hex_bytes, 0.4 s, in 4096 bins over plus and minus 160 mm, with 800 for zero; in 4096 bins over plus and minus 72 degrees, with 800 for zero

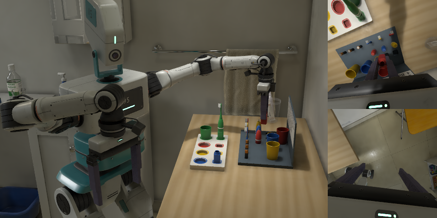R -143 566 915, 0 100 0, -67 0 -74, 128. L 439 679 1689, 2 100 0, 41 -1 91, 26. Base. Camera 816, -1 35 94, 100 4 0

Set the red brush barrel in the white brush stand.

800800800800800800000B504DD7A18067FDB83D9C800800800
